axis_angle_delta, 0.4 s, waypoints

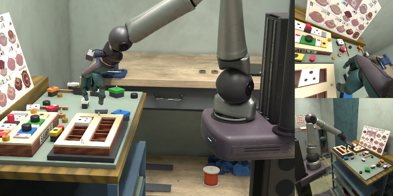R 505 -78 103, 0 0 -100, 68 -73 0, 33, tips 15 14 124, 15 79 125, 6 43 74, -10 41 66, -21 39 59. Base. Camera 509 1387 547, -12 -95 -29, -99 12 0

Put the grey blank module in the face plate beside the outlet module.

position: -1.8 -4.9 -1.4; rotation: 0.01 -0.01 1.00 31.2; gripper: 3.3; thumb: 0.0 0.0 0.0; index: 0.0 0.1 0.0; middle: 0.0 0.0 0.0; ring: 0.0 0.0 0.0; little: 0.0 0.0 0.0
base: 0.0 0.0 0.0
